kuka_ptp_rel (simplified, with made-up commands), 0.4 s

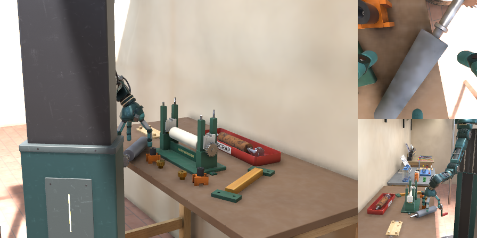R joints -4 29 58 -39 -97 -78, 524 -35 58, 0 0 -100, 16 99 0, 125, tips 0 -71 153, 61 35 153, -61 35 153. Torso joints 782. Base. Camera -1183 -336 574, 97 7 -24, 7 -100 1

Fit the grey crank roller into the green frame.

PTP_REL {A1 -0.03, A2 1.42, A3 -8.66, A4 0.28, A5 5.95, A6 4.85}
GRIP(125.6)
